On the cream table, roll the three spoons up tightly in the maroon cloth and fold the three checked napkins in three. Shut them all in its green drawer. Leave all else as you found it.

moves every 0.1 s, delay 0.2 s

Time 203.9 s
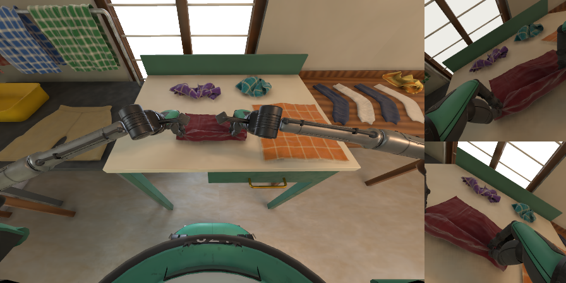C554 R517600335484598510502490599000t516540625i525549625m503547626r490542556l478542551e605548275 L467600335517598510496511401000t514462625i524451625m507450626r490457556l478458551e384560262 E500548

R500486495514500500500 L500486495513500500500
R500486493511500500500 L500486493511500499500
R500489491508500500500 L500488491508500499500
R500493488502500500500 L500493489502500500500
R500497485497500500500 L500497486497500500500
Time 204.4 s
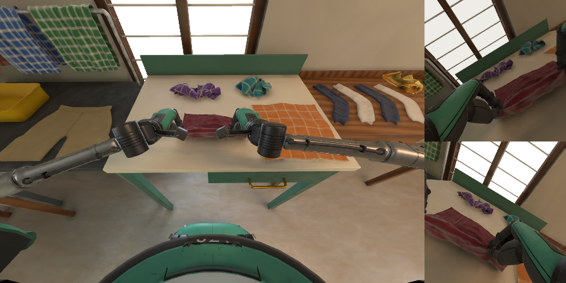C554 R517594333484594531502468595000t516540625i525548625m503547626r490543556l478542551e607549272 L467595334519593531496532405000t514462625i524451625m507450626r490457556l478458551e381560257 E500548

R500499483493500500500 L500499483493500500500
R500500482491500500500 L500500482491500501500
R500500482490500500500 L500500483490500501500e497492503
R500502484490500500500 L500502484490500500500
R500505486490500500500 L500505486490500500500
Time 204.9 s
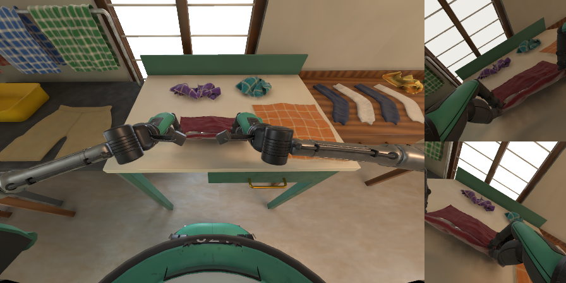C554 R517593325484596524502476597000t516540625i525549625m503547626r490543556l478542551e608549270 L467593326518596523496524403000t514462625i524451625m507450626r490457556l478458551e379558255 E500548

R500508487490500500500 L500509488490500501500
R500511488490500500500e500497502 L500510490490500501500
R500512490491500500500 L500511491491500500500
R500511492493500500500 L500511492493500500500
R500511492494500500500 L500511493494500500500
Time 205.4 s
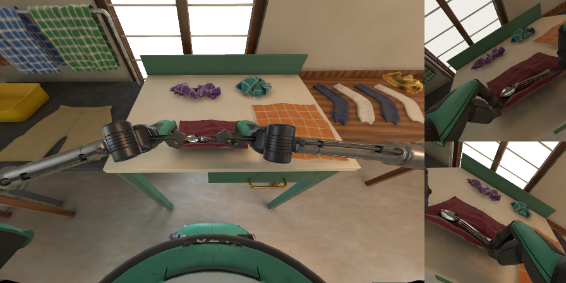C554 R517597317483598507502493600000t516540625i525549625m503547626r490543556l478542551e608548270 L467597319517598506496507400000t514462625i524451625m507450626r490457556l478458551e379556256 E500548

R500511493495500500500 L500510494495500500500
R500511495496500500500 L500510496496500500500
R500510496497500500500 L500510497497500501500
R500508497498500500500 L500508498
R500505498 L500505499499500500500
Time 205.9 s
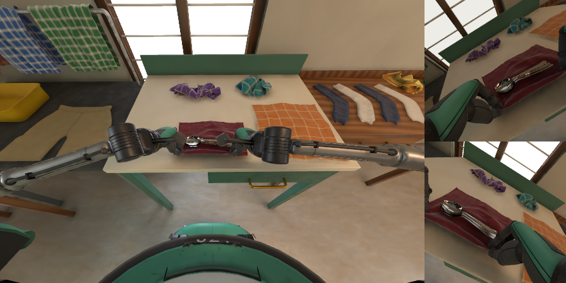C554 R517603314483599498502502600000t516540625i525549625m503547626r490543556l478542551e608549270 L467603315518598498496498400000t514462625i524451625m507450627r490457556l478458551e379557256 E500548

hold
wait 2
R500500500 L500500500
Re500496499 Le500496499
R500501500e499493498 Le501493498
Re498490496 L500500500e502490496
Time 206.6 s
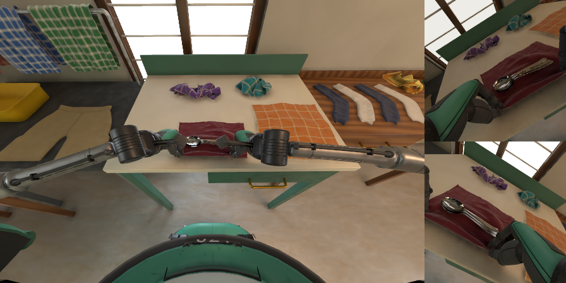C554 R517605313483599497502503600000t516540625i525549625m503547626r490543556l478542551e608549270 L467605315517598496496497400000t514462625i524451625m507450627r490457556l478458551e380558256 E500548

Re498489496 Le502489495
Re497486495 Le503486495
Re497485495 Le503485495
Re497484495 Le504485494
Re496485496 L500501499e504486495
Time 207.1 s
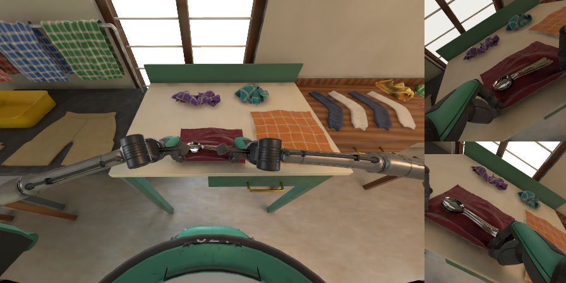C552 R517613316483599497502503600000t516540625i525549625m503547626r490543556l478542551e607553272 L467613318517598496496497400000t514462625i524451625m507450627r490457556l478458551e381562257 E500548

Re496486496 Le504486495
Re497488496 Le503487496
R500499500e497489497 L500499500e503489497
Re498492498 Le502492498
L500499500
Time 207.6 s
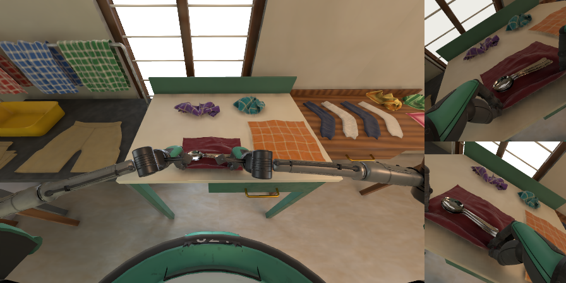C551 R517623319483599497502503600000t516540625i525549625m503547626r490543556l478542551e605556273 L467624321517598496496497400000t514462625i524451625m507450627r490457556l478458551e383565257 E500548

hold
hold
hold
hold
hold
R501497498t501515494i496493497m502493495r500499501l500500501 L500498499t503481493i498507497m498508495r500500501l500500501
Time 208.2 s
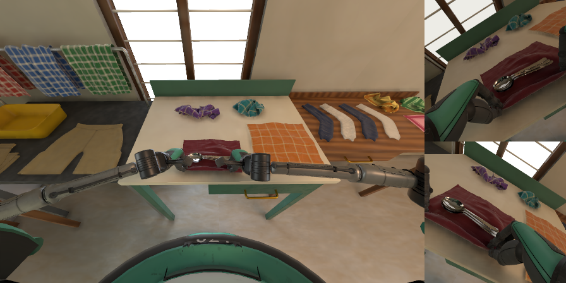C550 R517627320483599497502503600000t516540625i525549625m503547626r490543556l478542551e604557273 L467627322517598496496497400000t514462625i524451625m507450627r490457556l478458551e383566258 E500548

R501494498499500501500t500510496i497497498m503498497r500500503l500500503 L501496498498500500500t502487496i499503499m499505497r500500503l501502503
R500490499496500502500t499497499i499507500m502508499r500498508l501498506 L501490498495500499500t501500498i500493500m500495498r500502508l501503505
R498486501493500502500t499499500i499503500m501504499r500498508l501498507 L502486500493501498500t501498499i499496500m500498499r500502508l500502504
R496486502491500502500t498493500i499507499m501510499r500498506 L504486502492500498500t501504499i500490500m500493499r500502506l500501503
R494488502491500503500t499496501i500504500m501506501r500499503l500499503 L506488503491500498500t501503500i500495500m500496500r500501503
R492491503492500503500t500492500i500508500m500509500 L510490503491500498500t500508500i500492500m500491500l501500502
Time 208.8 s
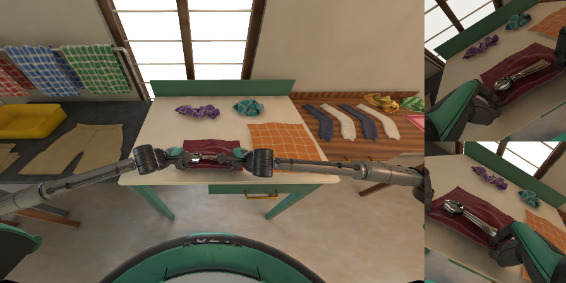C550 R517623319481598492502508600000t516540624i524554625m506553625r490541563l479540557e605555273 L467623321518598491496491400000t515461624i524447625m506446625r490459563l478461555e383564259 E500548

R491492504492501503500t500490500i500510500m500509500 L512491503492500498500t500511500i500490500m500489500r500500501
R490494504493501503500 L513494503493499498500m500491500l501500502
R491495503494500502500i500505500 L512496502494499498500m500496500l500500502
R494497501496500501500 L507498502
hold
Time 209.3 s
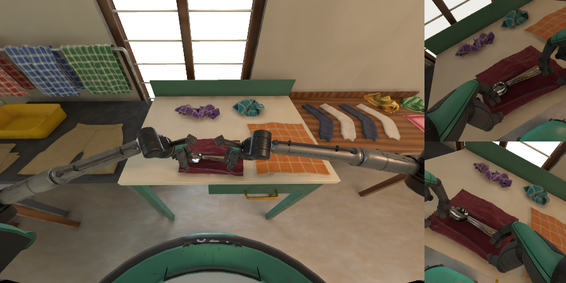C550 R513619320476595478502523597022t515528624i524566625m507566625r490540566l478539560e603553277 L472619322522595477496477403023t515472624i524434625m506433625r490460566l479461558e387565265 E500548

hold
hold
R505500500503499497500t500501500 L496500501503501503500t500499500i500501500
R510501500506499494500m500501500e504495498 L491500503506502505500t500500501
R513502500509499492500t500505499i500498500m500499500l501500499 L488501504508502507500t500495499i499503499m500502499r500500499
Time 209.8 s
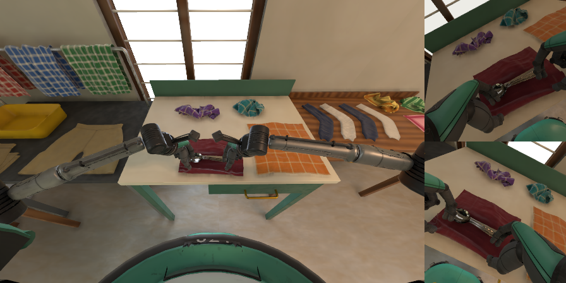C550 R511618321475594475502526596026t515526624i524567625m507567625r490540566l478539560e602553278 L474618322523594474496474403026t515474624i524433625m506433625r490460566l478461559e388566266 E500548

R514503500509499492500t500501500l501500500 L487503504509502507500t500498500i500501500m500502500r499500500
R513505500509499492500t500504500 L488506504509502507500t500496499i500502500r500500499
R512507500508499493500t500499500 L490507504509502507500t501493498i500504499m500503499r500500498l500499498
R508509500507499495500t500499500 L493508503507501505500t500501500i499500500m500500501r501500500l501500500
R506510500506499497500 L496508502506501503500i500499501m500499501r500500501
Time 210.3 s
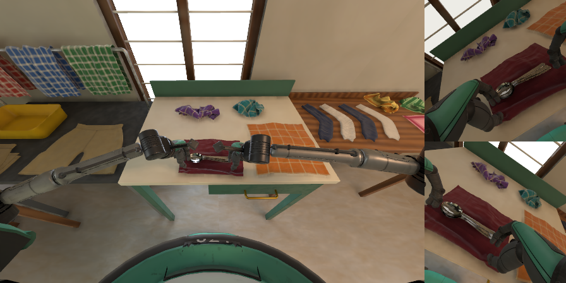C550 R518620321488598488503513599021t515529624i524565625m507566625r490540566l479539559e603553277 L468620325512598486495487401021t515471624i524435625m506435625r490460566l478461559e387565265 E500548

R503511500505500498500 L498510502505500501500i500498501l500500501
R501511501504500499500 L499512501504500500500
R500512500 L500512501
R499510500501500500500 L500511500501500500500
R499506500 L500506500501500500500
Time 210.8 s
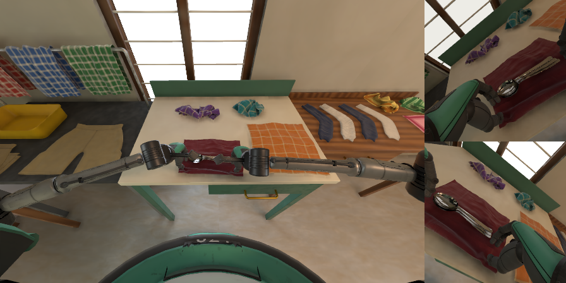C550 R521625322493600497502503600022t515528624i524565625m507566625r490540566l479539560e603556275 L466625326507600496494497400021t515471624i524435626m506435626r490460566l479461559e386567262 E500548

hold
hold
hold
hold
hold
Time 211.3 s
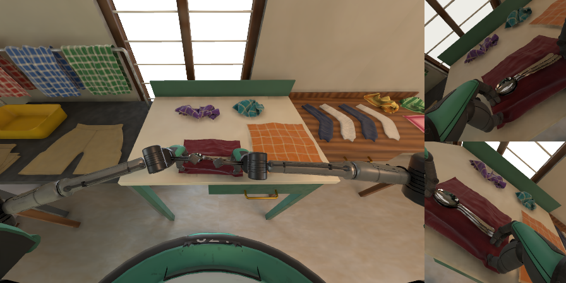C550 R521628322493600498502502600022t515528624i524565625m507566625r490540566l479539560e603557275 L466628326507600498494498400022t515471624i524435626m506434626r490460566l478461559e387568262 E500548

R500500499 Lt500499500i500502499m500502499
Rt501507498i500497499m500497499r500500499l500500499 L500500499t500494499i500504499m500504499r500500499l501500499
R500500498t501513496i499494498m499494498r500500497l500500497 L500500498t500499500i501500500m500501500r500500501l501500500
R500499498t501516496i499493498m499493498 Lt500496499i500501500m500502499r500500499
R500499498t501511497i499495499r500500497l501500497 L500499498t501491498i499504499m500504498r500500497l500500498
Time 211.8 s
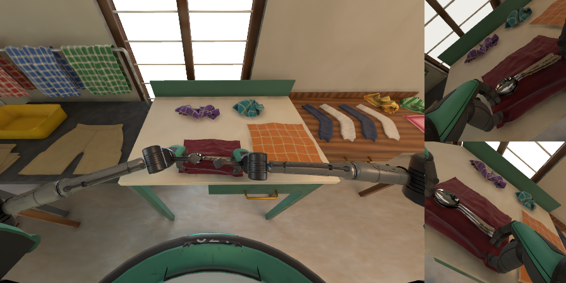C550 R521628322493600498502502600017t515532623i524564625m507564624r490540565l479539559e603557275 L466628326507600498494498400016t515469624i524438625m506437625r490460566l479461559e387568261 E500548

R500499498t500503500i500498500m500498500r500500497l501501497 L500499497t501485496i499508498m500508497
R500499498t499491504i501502502m501500502r500500503l500500503 L500499497t501488496i499507498r500500497l501500497
R500499498t499492504i501501502 L500499498t501492497i499505499m500505499r500500497l501499498
R500499498i501500502m500498502 L500499498l501499498
R500499498i500501500m500500501 L500499498i500503500r500500497l500500498
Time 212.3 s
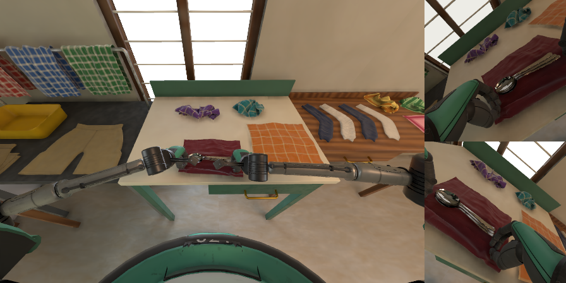C550 R521628321493600498502502600005t516539622i523559625m506559624r490540563l479539557e603557275 L466628325507600498494498400000t516455620i523444623m506444622r490460562l479461556e386568261 E500548

R500499498t500507498i499497499m500497499r500500499l500501499 L500499498t500497499i500504499m499502499l500500498
R500499498t500504501i500494500m500496500r500500501l500501500 L500499498t500496499m499503499r500499497l500500498
R500499498i500496500m500495500 L500499498l500499498
R500499498t500501501i500496500r500500501l500500501 L500499498i499504499m500502500r500499498l500499498
Rt500505500i500495500m500495500 Lt501495499m500502500r500499498
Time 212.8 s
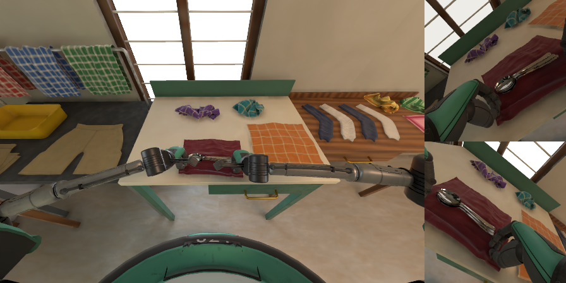C550 R521628320493600498502502600001t515540624i524556626m506556625r490540566l478540559e603557274 L466627324507600498494498400000t516455620i523445624m506447622r490459559l479460553e386567261 E500548

Rt500506500m500495500 Ll500499499
Ri500494499m500495500 Li499505498m500502499r499499499
Rt500505499i499497499m500498499 Lt501494498m500503499r499499499
Rt501511496i498492497m499493497r500500498l501500499 Lr500498499
Rt501519493i497490496m499490495r500500497l501500497
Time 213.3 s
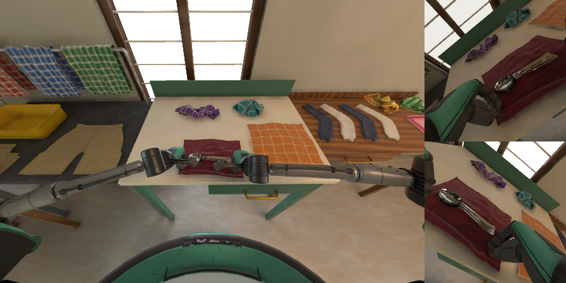C550 R521627319493600498502502600000t515542626i524551626m507551626r490540566l478539560e604557274 L466627324507600498494498400000t516454621i523446624m506448622r490458556l478458551e386567260 E500548

Rt502521492i497489496m499489495r500500497 Li499506498r500499500
Rr500500497l501500497
Rr500500497l500500498
Rr500500497l500500498
Rr500500497l500500498 Lm500503499
Rr500500497l500501498
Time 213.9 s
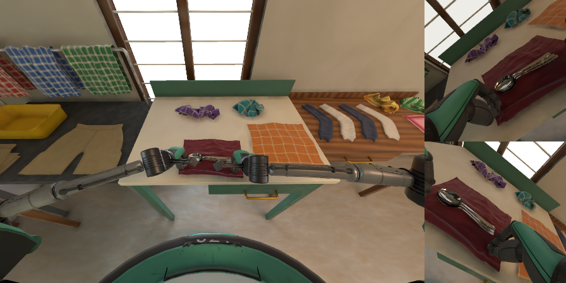C550 R521627319493600498502502600000t516543625i524549625m508549626r490540562l479540556e604557274 L466627324507600498494498400000t516454621i523446624m506448623r490457556l478458551e386567260 E500548

Rl500501498 Lt501493497
Rr500501498l500501498
Rl500501498
Rr500501499
Rr499501499l500501499
Rr499501499
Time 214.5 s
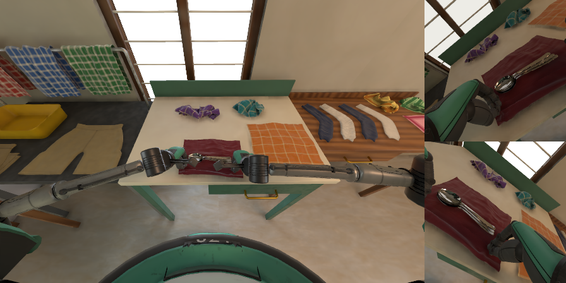C550 R521627319493600498502502600000t516543625i524549625m508549626r491541557l478541551e604557274 L466627324507600498494498400000t516454621i523446624m506449623r490457556l478458551e386567260 E500548

Rr499501499
Rr500502499
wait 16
R500500497502500500500 L499497497503500500500
R500500494503500501500 L499494495505500500500
R500500491503500501500 L499492492507500500500
R500500490503500500500 L500492490508499500500
R500500490503500500500e502500498 L500494488508499499500
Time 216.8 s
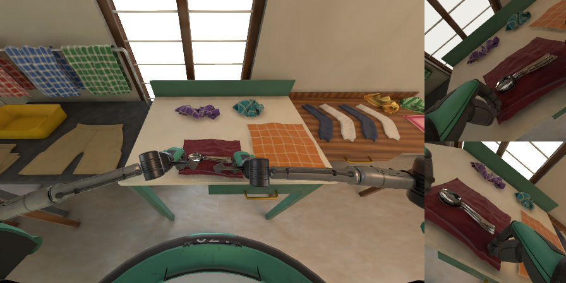C550 R521627318492600501502499600000t516543625i524549625m508549626r490543556l478542551e604558273 L466626323507600502494503400000t516454621i523446624m506449623r490457556l478458551e385567259 E500548

R500500490502500500500 L500495488508500499500t499508503i501499501m501498502r500503510l501503509e494496491
R500500494 L500497492t499505503i501501501m501500502
R500500497 L500499497502500500500i501502501m500501502
Lt499499502i500504501m500502501l500500502
Lt500499500i500502500m499500500
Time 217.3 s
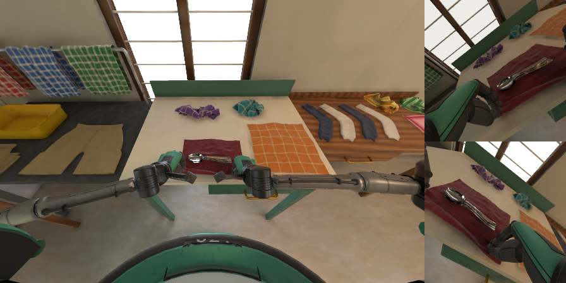C550 R521627314493600504502496600000t516543625i524549625m508549626r490543556l478542551e605558272 L466623319508599514494514401000t516458623i524445625m506448624r490460563l479461558e382566255 E500548

Lt501493498i499505498m500504498r500500499l500500499
Lt501488496i498507497m500506497r500500497l501500497
Lt501490497i499504498
Lt501496499i500500499m500501500r500500497l501500497
Li500499500r500500497l500500498
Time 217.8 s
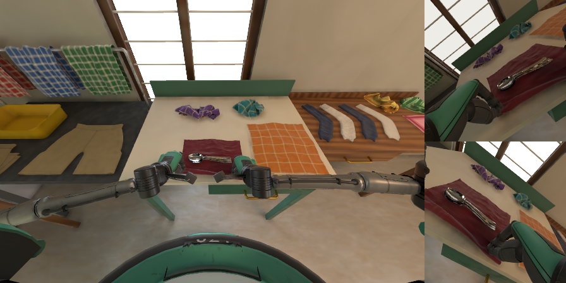C550 R521627314493600504502496600000t516543625i524549625m508549626r490543556l478542551e605558272 L466623318508599514495514401000t515458624i523451625m507450625r490460564l479461558e382566255 E500548

Lt500497499i501499500r500499498l500499499
Lr500499500
Li501499500r500500501l500499501
Lr500500502l500500501
Li500498500l500500501
Lr500500502l500500501
hold
hold
hold
hold
Lr500500499
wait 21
Li501498500
hold
hold
Lt500497499
hold
Lr500500501
hold
hold
hold
hold
hold
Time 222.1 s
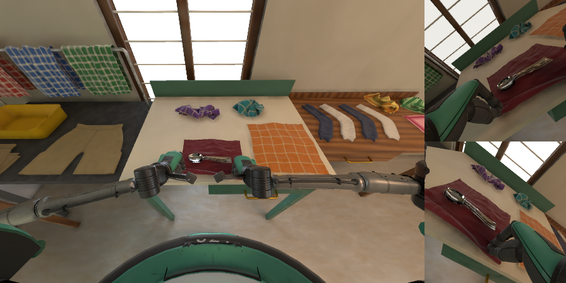C550 R521627314493600504502496600000t516543625i524549625m508549626r490543556l478542551e605558272 L466623318508599514495514401000t514459625i523451625m507450625r490459564l478460557e382566255 E500548

hold
hold
hold
hold
hold
hold
hold
hold
hold
Lt500496499
hold
hold
hold
Li500499500
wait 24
Li501498500
Lt500497499
hold
hold
hold
Li500498500
hold
hold
Lt500496499
hold
Lr500500499
hold
hold
L502500504498500500500
L504500508495500500500
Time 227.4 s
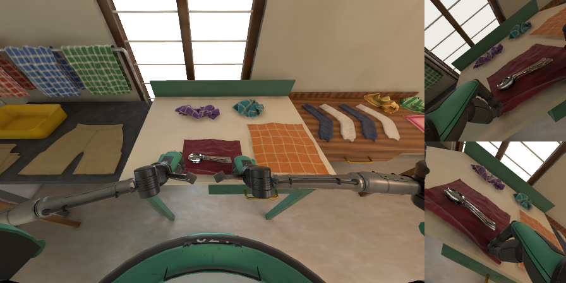C550 R521627314493600504502496600000t516543625i524549625m508549626r490543556l478542551e605558272 L466623318508599514495514401000t514459625i523451625m507450625r490459563l478460557e382566255 E500548

R500500500499500500500 L505500511493500501500
L506500511493500501500
R500500500498500500500 L506501510493500500500
L506502508494501500500
R500500499498500500500 L504506506494501500500
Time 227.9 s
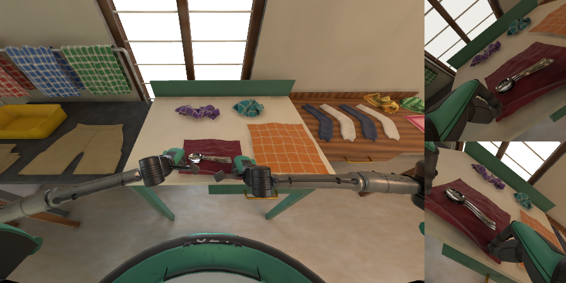C550 R521628314493600503502497600000t516543625i524549625m508549626r490543556l478542551e605558272 L467624322507600506495506400000t514459625i523451625m507450625r490459563l478460557e385567259 E500548

L504510504495500500500
R500500498498500500500 L503509500
R500500496 L503505496499500500500
R500500494 L501502489t501492497i500501499m499505498
R500500492499500500500 L500501484t501485495i499504498m499508497r500500498l500500498
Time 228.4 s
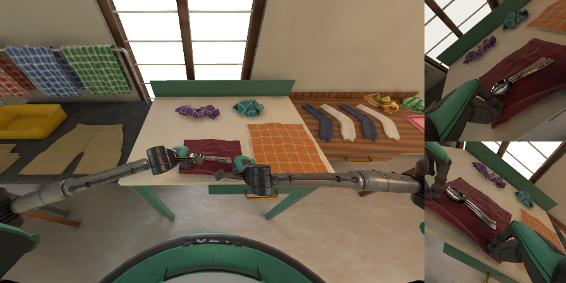C550 R520628313493600500502500600000t516543625i524549625m508549626r490543556l478542551e605558272 L470627324507600496494497400000t514459625i523451625m507450625r490459563l478460557e388569263 E500548

R500500492 L499500482t502481493i498506497m499509496r500500497
R500499492499500500500 L499500483i498506497l501499498
R500500492499500500500 L500500484t503481493m499509496r500500497l501499498
R500500492 L500500485l501499498
R500500492499500500500 L500500486r500499497l500500498
